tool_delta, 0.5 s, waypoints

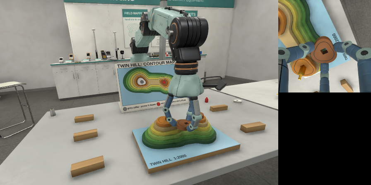R 125 212 374, 1 100 -1, -69 0 -72, 40, tips 0 -29 146, 23 13 146, -25 14 146. Base. Camera 1128, -1 28 96, 100 5 0

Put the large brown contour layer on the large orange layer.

R411492443499501496485t500512496i484491493m516491494 B500501500
